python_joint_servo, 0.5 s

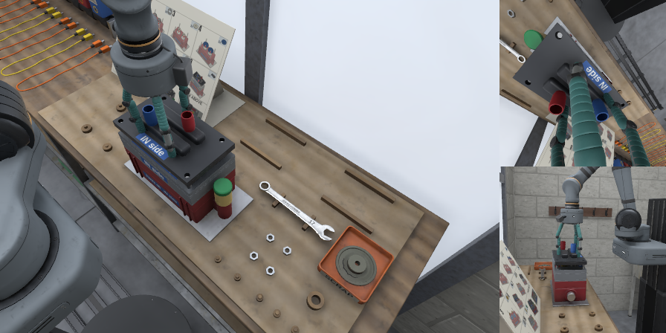R joints -51 69 5 132 -13 50 60, 392 48 1056, 0 0 -100, -100 1 0, 95. Torso joints 835. Base. Camera 155 -365 1560, 46 37 -81, 65 -76 2
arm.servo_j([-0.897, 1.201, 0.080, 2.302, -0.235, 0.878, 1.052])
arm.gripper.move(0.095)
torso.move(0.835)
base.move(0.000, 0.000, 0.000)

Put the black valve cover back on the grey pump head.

arm.servo_j([-0.905, 1.213, 0.113, 2.336, -0.210, 0.794, 1.070])
arm.gripper.move(0.085)
